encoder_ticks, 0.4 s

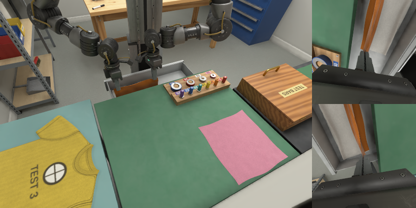R joints -13 32 -48 114 -20 -74 -29, 203 -189 813, 13 4 -99, 96 24 13, 2. L joints 12 12 -99 101 4 -91 18, 152 11 812, 18 5 -98, -95 -24 -19, 2. Torso joints 945. Base. Camera 833 -127 1406, -63 14 -76, 19 98 2
1895,2417,1507,3345,1822,1209,1715,2,2186,2182,926,3192,2098,1010,2250,2,945,0,0,2048

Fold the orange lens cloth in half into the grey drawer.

1940,2466,1352,3318,1997,1259,1683,3,2187,2166,882,3149,2109,1037,2284,3,945,0,0,2048
